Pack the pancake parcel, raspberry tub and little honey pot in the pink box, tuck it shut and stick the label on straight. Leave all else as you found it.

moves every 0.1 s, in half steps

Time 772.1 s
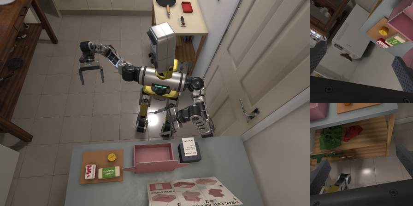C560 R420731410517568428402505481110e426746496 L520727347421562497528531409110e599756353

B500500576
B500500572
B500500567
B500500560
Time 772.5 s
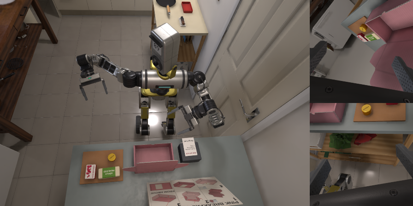C560 R429731389530568433407505462110e417746472 L539727347423562482545531417110e617756370

B500500553
L498500500 B500500545
B500500537
B500500527
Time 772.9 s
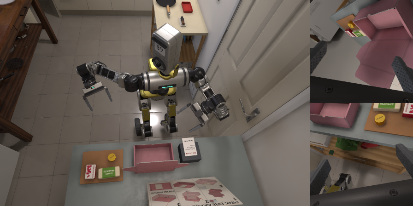C560 R439731373541568439415504448110e414746456 L555727350427562469558531425110e626756383

B500500517
R498500502 L498500500 B500500508
hold
hold
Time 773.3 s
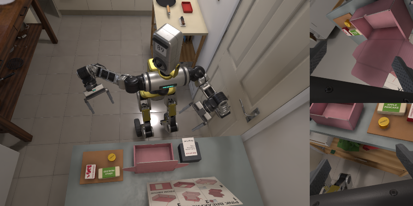C560 R441731371543568440417504445110e414747452 L557727351429562467561531427110e628756386

hold
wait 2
L496498502500502502500
L490496509500506504500e500500500
L483494513500512506500e504498502
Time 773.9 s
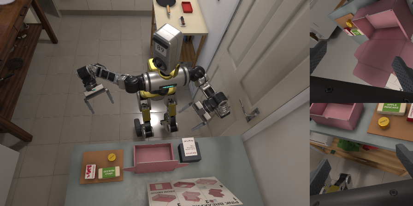C560 R441731371543568440417504445110e414747452 L557727351428561468560532426110e628756386

L475488519501516510500e504498502
L469484526503520514500e502496500
L464480534505524516500e502496500
L462474540505528520500e502496500
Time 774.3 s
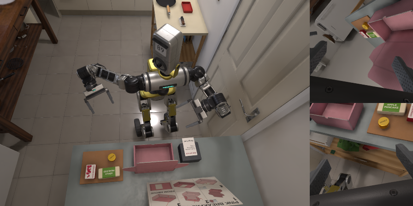C560 R441731371543568440417504445110e414747452 L551724356419555479547537420110e628755386

L460468544507530526500e504496502
L460460548510532530500e504498502
L463450550512532533500e504494502
L467440552516530537500e506494502
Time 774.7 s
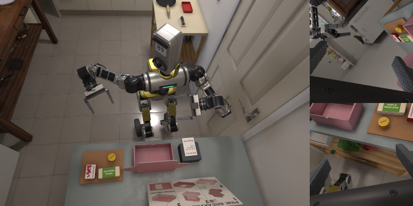C560 R441731371543568440417504445110e414746452 L541714368407536505515550415110e629754386

L472432548520528541500e506494502
L480422539524526545500e508494504
L489414527529522549500e506494504
L497410512535516548500e506496504
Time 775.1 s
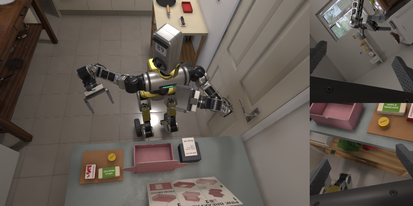C560 R441731371543568440417504445110e414746452 L537698376403501526481564426110e630752387

L504408494541512548500e508494504
L511410473547506548500e508494504
L515418447552498545500e506496504
L520428425558492541500e506494504
